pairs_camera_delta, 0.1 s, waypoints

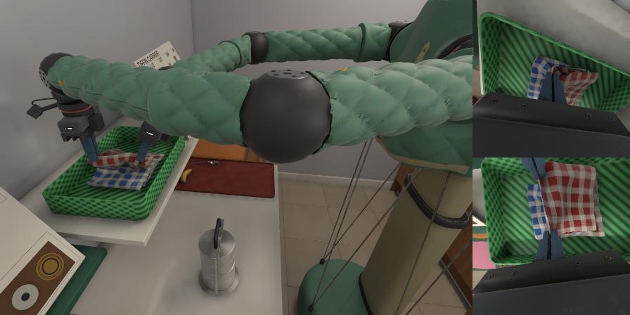R -250 -5 669, -49 75 45, -6 -54 84, 4. L -371 -5 661, -1 84 55, -6 -54 84, 2. Base. Camera 827, 2 -84 -54

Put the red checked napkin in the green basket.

R: position x=+0 y=+28 z=-6 rotation rx=+0.0 ry=+0.9 rz=+0.4 grip=-1 | L: position x=+0 y=+28 z=-6 rotation rx=-0.1 ry=+0.7 rz=+0.5 grip=-2 | base forward=+0 left=+0 turn_left=+0.0
